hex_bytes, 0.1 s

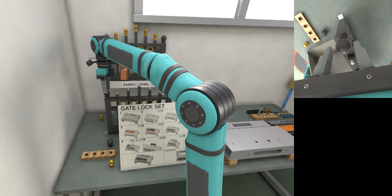R -208 320 744, 0 100 0, 8 0 100, 43. Base. Camera 615, 1 44 90, 100 -3 0

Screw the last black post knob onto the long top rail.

7D27746D577F84E8B79CD800800800
